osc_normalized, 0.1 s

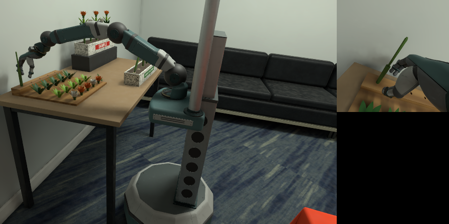R 841 73 861, 10 22 -97, 97 -23 4, 47, tips 15 16 124, 23 78 125, 7 78 125. Base. Camera -68 1117 1281, 11 -90 -43, -98 -18 11

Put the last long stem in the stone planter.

[0.010, 0.014, -0.010, -0.001, -0.001, 0.013, 0.02, 0.000, 0.000, 0.000, 0.000, 0.000, 0.000, 0.000, 0.000, 0.000, 0.000, 0.000, 0.000]
